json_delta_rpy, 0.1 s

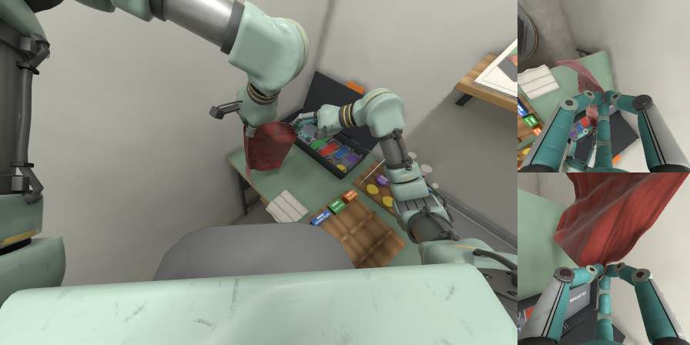R 552 -161 1068, 43 66 -62, 79 6 61, 0, tips 0 -8 143, 6 6 143, -5 5 142. L 473 0 1163, 42 19 -89, 52 75 41, 0, tips 0 9 145, 5 -5 144, -5 -3 144. Base. Head -3 56. Camera 97 -6 1492, 55 -3 -83, -5 -100 0

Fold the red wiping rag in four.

{"right": {"position": {"x": 1.0, "y": -1.4, "z": 1.0}, "rotation": {"roll": -1.9, "pitch": 0.5, "yaw": 1.1}, "grip": 0.13}, "left": {"position": {"x": -2.3, "y": 1.3, "z": -6.1}, "rotation": {"roll": 0.5, "pitch": 0.2, "yaw": -1.3}, "grip": 0.18}}
